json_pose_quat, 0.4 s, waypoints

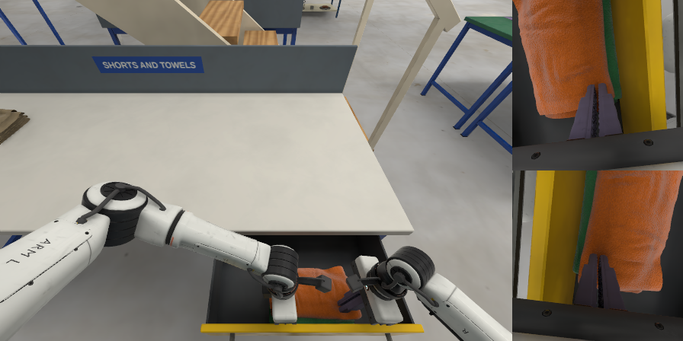R 236 -239 689, -11 19 -98, 99 0 -11, 4. L 238 -76 692, -10 -12 -99, -99 0 10, 5. Base. Head 0 49. Camera 147 0 1356, 65 0 -76, 0 -100 0
{"right": {"position": [0.236, -0.239, 0.689], "rotation": [0.107, -0.706, -0.699, -0.029], "gripper": 0.004}, "left": {"position": [0.238, -0.076, 0.692], "rotation": [0.078, 0.705, -0.705, 0.006], "gripper": 0.005}, "base": [0.000, 0.000, 0.000], "head": [-0.001, 0.860]}

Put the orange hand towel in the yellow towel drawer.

{"right": {"position": [0.237, -0.239, 0.682], "rotation": [0.106, -0.707, -0.699, -0.029], "gripper": 0.007}, "left": {"position": [0.238, -0.076, 0.686], "gripper": 0.007}}
